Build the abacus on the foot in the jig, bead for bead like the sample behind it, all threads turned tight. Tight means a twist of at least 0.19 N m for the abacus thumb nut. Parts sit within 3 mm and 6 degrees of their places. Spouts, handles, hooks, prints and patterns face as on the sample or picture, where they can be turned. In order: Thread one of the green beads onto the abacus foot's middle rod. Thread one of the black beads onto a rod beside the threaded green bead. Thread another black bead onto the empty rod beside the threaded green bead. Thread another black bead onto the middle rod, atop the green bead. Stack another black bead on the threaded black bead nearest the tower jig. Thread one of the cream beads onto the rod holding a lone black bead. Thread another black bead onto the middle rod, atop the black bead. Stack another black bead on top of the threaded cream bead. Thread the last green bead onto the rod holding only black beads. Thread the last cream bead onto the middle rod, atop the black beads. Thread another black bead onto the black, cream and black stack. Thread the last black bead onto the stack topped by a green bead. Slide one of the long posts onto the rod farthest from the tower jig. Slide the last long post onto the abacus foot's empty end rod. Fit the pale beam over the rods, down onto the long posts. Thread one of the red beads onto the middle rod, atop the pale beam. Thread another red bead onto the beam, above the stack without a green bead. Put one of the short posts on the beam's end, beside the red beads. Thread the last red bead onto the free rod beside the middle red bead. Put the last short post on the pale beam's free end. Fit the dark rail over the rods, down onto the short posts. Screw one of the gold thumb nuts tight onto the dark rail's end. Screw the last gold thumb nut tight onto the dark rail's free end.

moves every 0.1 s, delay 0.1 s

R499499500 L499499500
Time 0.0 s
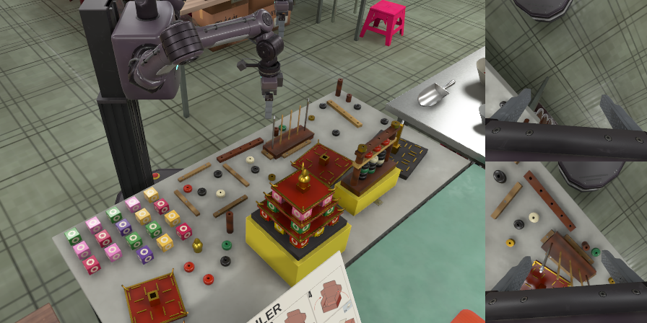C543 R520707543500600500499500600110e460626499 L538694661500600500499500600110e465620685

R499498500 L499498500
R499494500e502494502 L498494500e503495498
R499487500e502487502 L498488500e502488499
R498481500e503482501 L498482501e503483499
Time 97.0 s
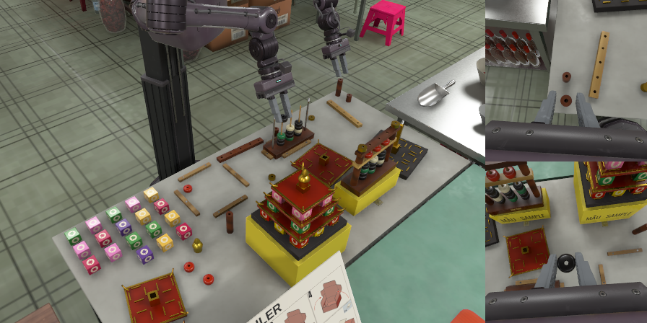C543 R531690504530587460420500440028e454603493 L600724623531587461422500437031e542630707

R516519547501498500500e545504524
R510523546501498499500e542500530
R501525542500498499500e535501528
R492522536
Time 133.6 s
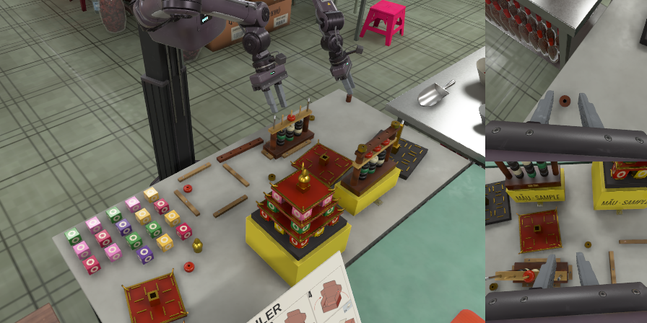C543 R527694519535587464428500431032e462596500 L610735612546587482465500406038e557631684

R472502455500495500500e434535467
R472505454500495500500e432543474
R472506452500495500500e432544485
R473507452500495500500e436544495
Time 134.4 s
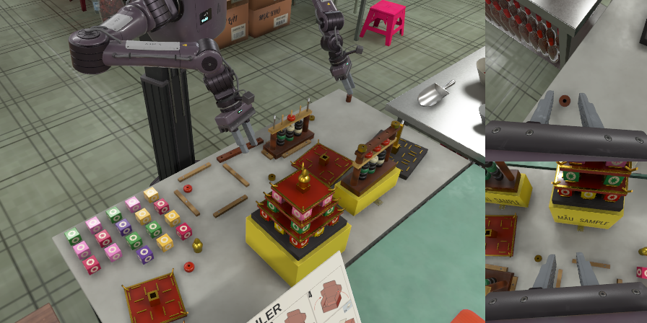C543 R505699481540587470439500421032e406625488 L610735612546587483465500406038e557631684

R474511455499495500500
R474513455499495500500
R475513455500494500500
R475514456500494500500
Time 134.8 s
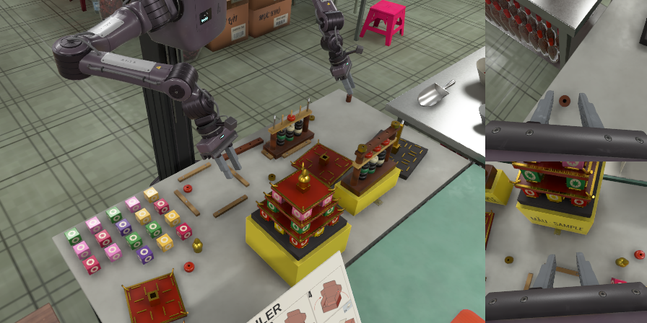C543 R493705458542587474447500415032e392633494 L610735612546587483465500406038e557631684

R475516457499495500500
R475517458499495500500
R475519458500495500500
R475521459500495500500
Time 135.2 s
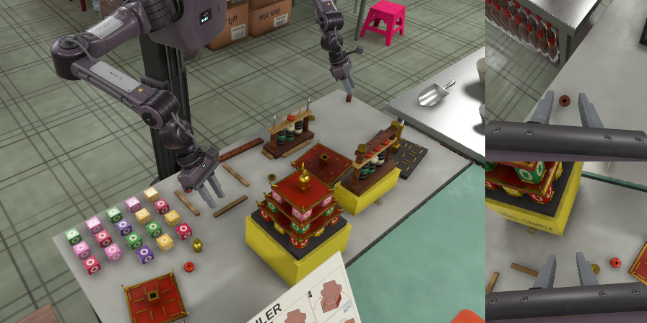C543 R482712438544587477454500411032e390634495 L610735612546587483465500406038e557631684

R476523460499494500500
R476526462499495500500
R477529465499496500500
R480532472499497500500
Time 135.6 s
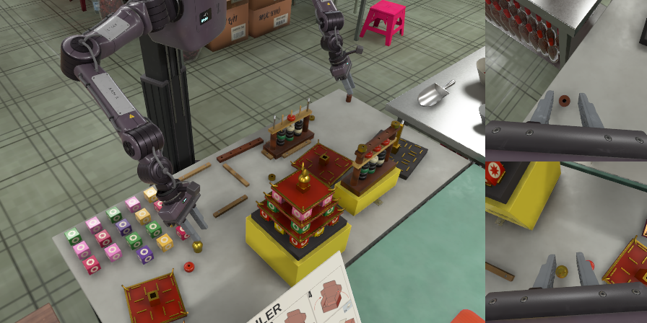C543 R473722423546587481461500408032e397632491 L610735612546587483465500406038e557631684

R483532480500498500500e529511489
R488527490500499500500
R492521497
R497509500499500500500
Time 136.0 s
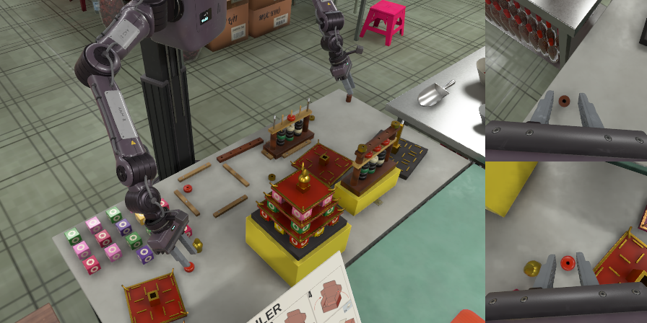C543 R465738413547587483465501406032e408635487 L610735612546587483465500406038e557631684

hold
hold
hold
hold
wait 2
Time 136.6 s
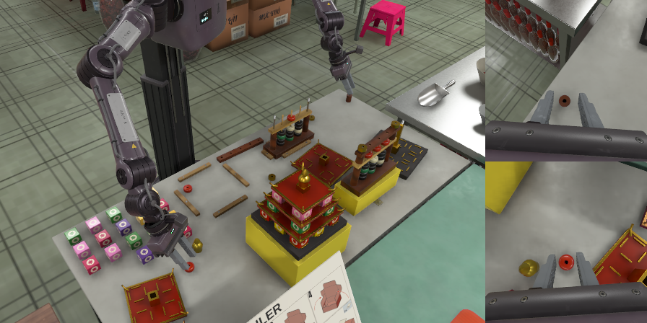C543 R465739413547587482465500407032e409636487 L610735612546587483465500406038e557631684

R500498502
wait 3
R500500501500500500514
R500502501
R500504502
R500505502
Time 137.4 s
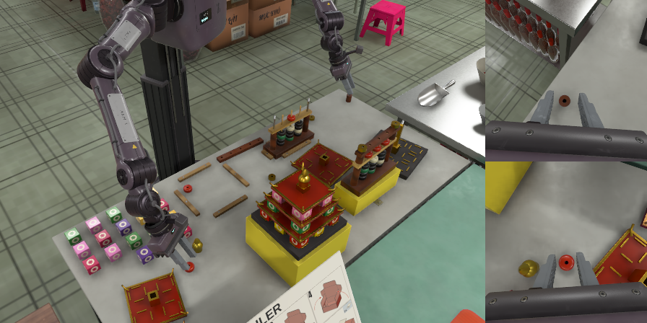C543 R465739413547587483465500407032e410636487 L610735612546587483465500406038e557631684

R500507502
R500509502
R500510501
R500510501
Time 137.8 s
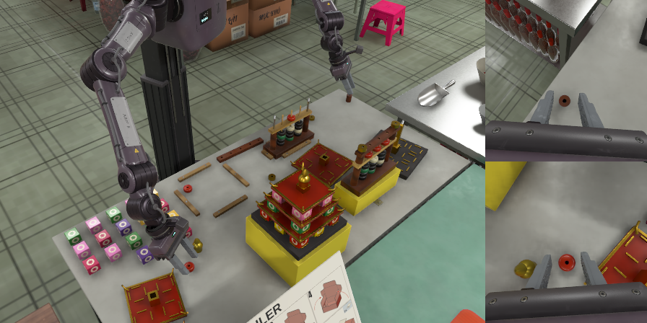C543 R465743413546587483465500406046e412638486 L610735612546587483465500406038e557631684

R500506501
hold
hold
hold
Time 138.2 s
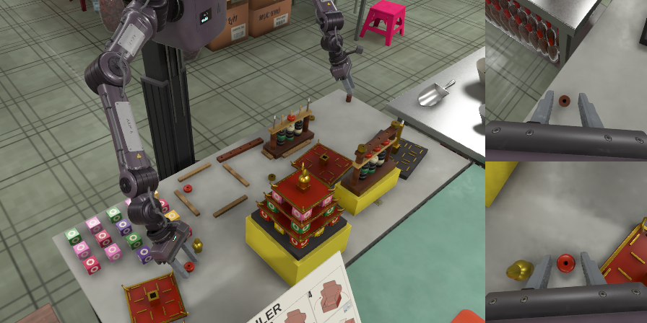C543 R465747413546587483465500407046e414640486 L610735612546587483465500406038e557631684

hold
R500498501500500500460
R500499501500500500460
R500499502499500500460
hold
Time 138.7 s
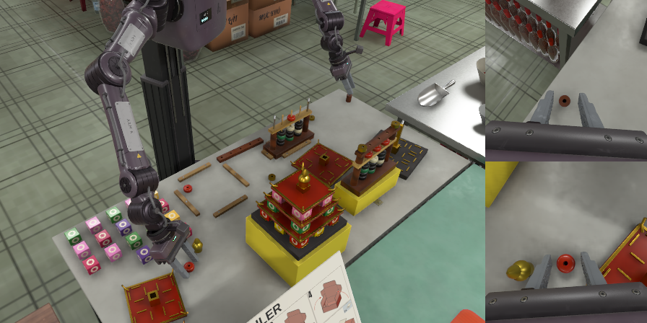C543 R465747413546587483464500407041e414640486 L610735612546587483465500406038e557631684

R499498501500500500467
hold
hold
hold
hold
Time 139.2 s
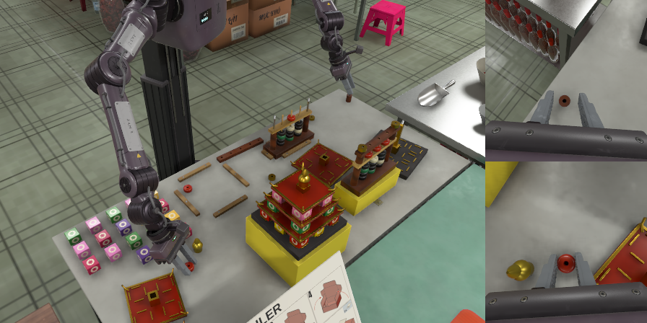C543 R465747413546587482465500406027e413640486 L610735612546587483465500406038e557631684

hold
R500487501
R501474502
R504462508500501500500
R509455514
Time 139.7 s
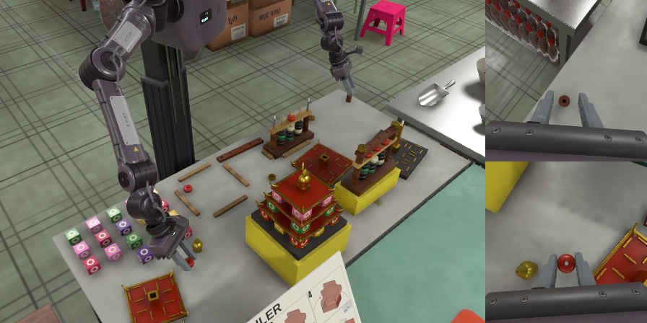C543 R465740413546587482464500407027e410637487 L610735612546587483465500406038e557631684

R516457523500502500500
R522464531500504500500
R527471536500505500500
R528476538500505500500
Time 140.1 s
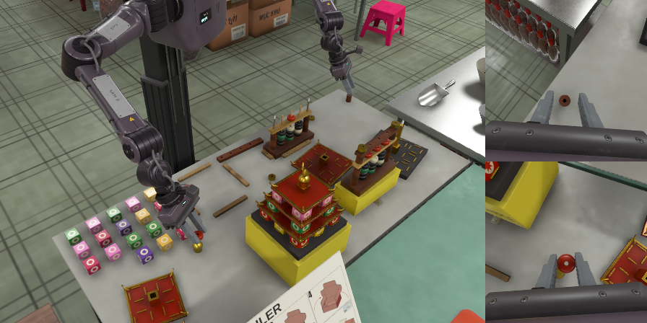C543 R472724422546587480461500408027e398632491 L610735612547587483465500406038e557631684

R529481540501505500500
R528484542501505500500
R528486544500504500500
R528487544500505500500
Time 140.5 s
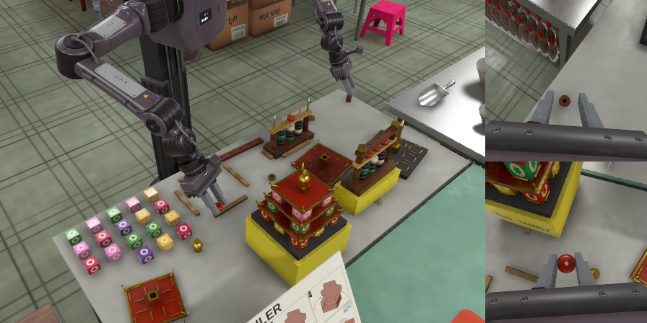C543 R486715441544587476453500412027e393631493 L610735612546587483465500406038e557631684

R528489544500505499500
R527490544500505500500
R527491545500505500500
R527492545500505500500
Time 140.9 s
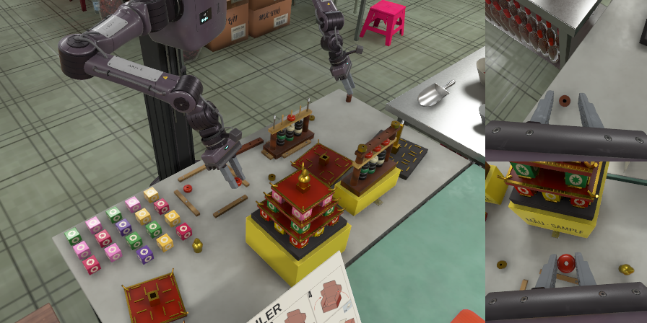C543 R497711457542587473447500415027e396631492 L610735612546587483465500406038e557631684

R526493545500505500500e532493488 Le502501498
R526493545500505500500e539492487
R526493545500505500500e545492488
R525495546501505500500e550492490
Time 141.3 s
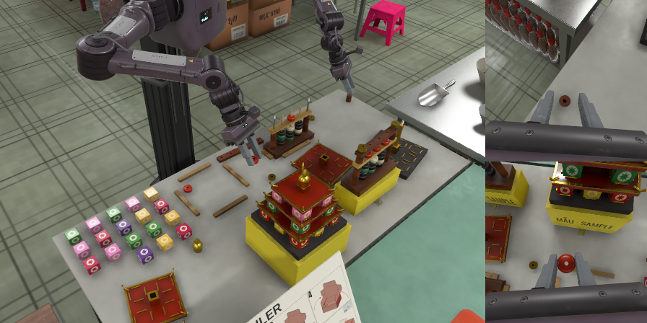C543 R510707479540586469440499420027e409629487 L610735612546587483465500406038e557631684

R525495546501505500500
R525495546500505500500
R525496547500505500500
R524496547500505500500e567491510
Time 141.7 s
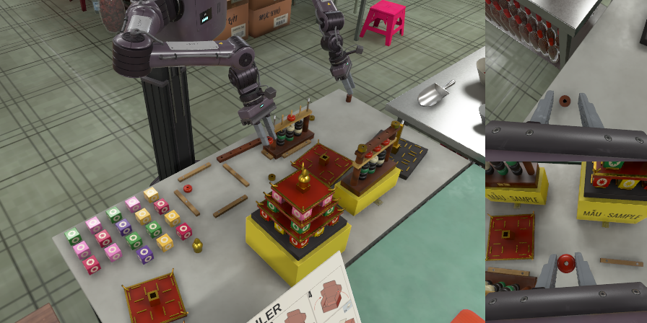C543 R522705499538587467434500425027e432625484 L610735612546587483465500406038e557631684

R524497547500506500500e569480519
R525497547500506500500e568472528
R525498547500505500500e565471537
R524499547500505500500e559470545
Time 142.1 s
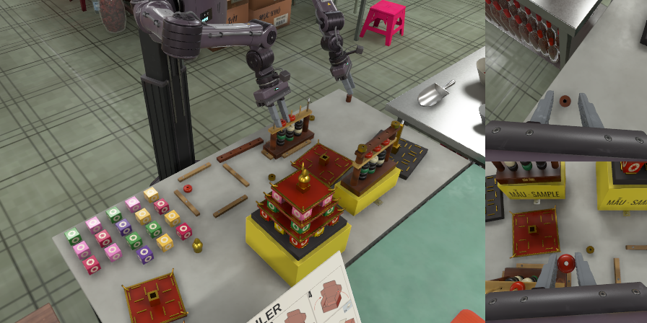C543 R532705517535587464429500430027e461618492 L610735612546587483465500406038e557632684

R523500547501505499500e553472552
R523500545500505499500e544478553
R522501541500503500500e536491548
R520503536500502500500e527503537
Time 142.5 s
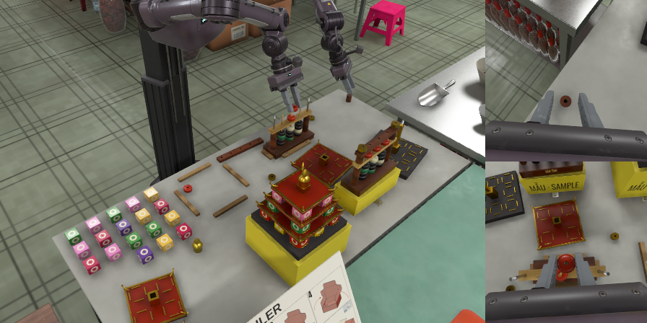C543 R544705540532586461423500436027e485605513 L610735613546587482465500406038e557631684

R515503528e519502529
R509503519e512496524
R504501509e506496515
hold
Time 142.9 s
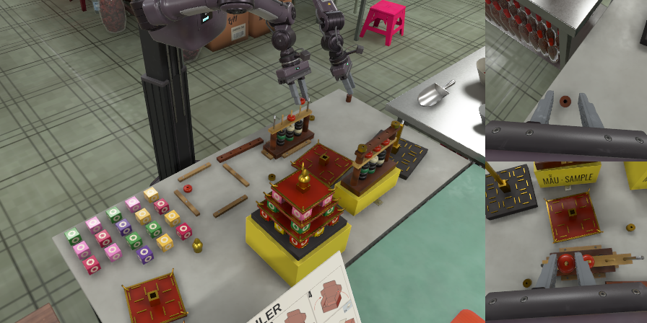C543 R550706550531586461422500437027e494605528 L610735612546587482465500406038e557631684

hold
hold
hold
hold
hold
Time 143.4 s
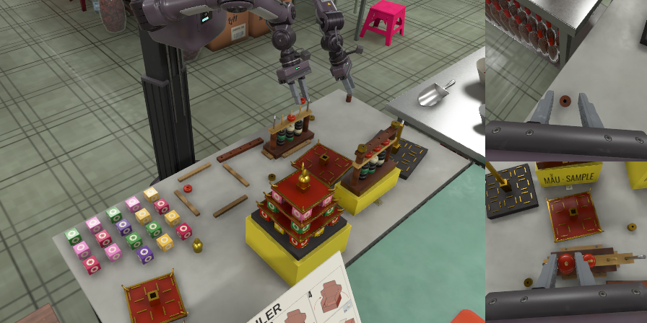C543 R551706551532586461422500437027e494604529 L610735612546587482465500406038e557631684

R498500499
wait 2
R498499499
hold
R498501499 L499501500
R499504499 L499504500
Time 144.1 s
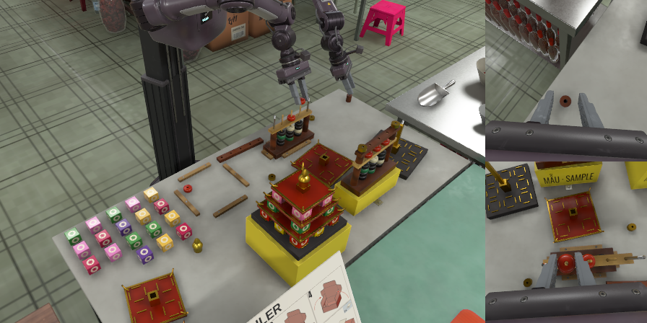C543 R551707550532586461422500437027e494604528 L610735613546587482465500406038e557631684

R499506499 L498507500
R499506499 L498508500
R498507500 L499509500
R498509500 L499508500
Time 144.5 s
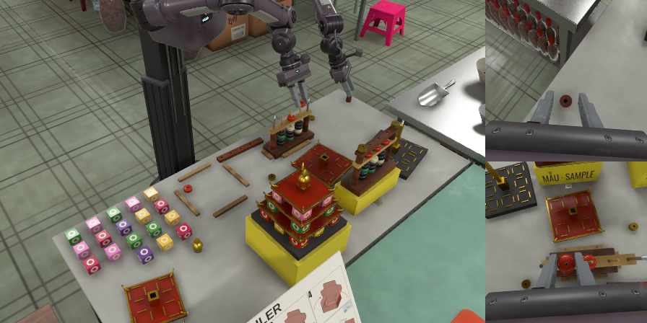C543 R551709550532586461422500437027e494606528 L610738613546587482465500406038e557633683

R498512500 L498508500
R499516500 L498508499
R499516500 L499506499
R498513500
